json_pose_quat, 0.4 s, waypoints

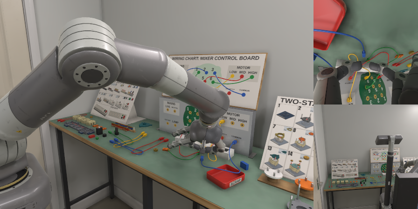R 693 -194 57, 41 39 -83, -50 85 16, 17, tips 0 -21 158, 30 125 157, 0 19 160, -30 125 157. Base. Camera 47 -651 416, 65 73 -22, 75 -66 -1
{"arm": {"position": [0.693, -0.194, 0.057], "rotation": [0.254, -0.227, 0.929, 0.146], "gripper": 0.017, "thumb": [0.000, -0.021, 0.158], "index": [0.030, 0.125, 0.157], "middle": [0.000, 0.019, 0.160], "ring": [-0.030, 0.125, 0.157]}, "base": [0.000, 0.000, 0.000]}

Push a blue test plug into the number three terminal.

{"arm": {"position": [0.701, -0.188, 0.010], "rotation": [0.254, -0.230, 0.928, 0.146], "gripper": 0.016, "index": [0.030, 0.124, 0.156], "middle": [0.000, 0.018, 0.160], "ring": [-0.030, 0.125, 0.156]}}
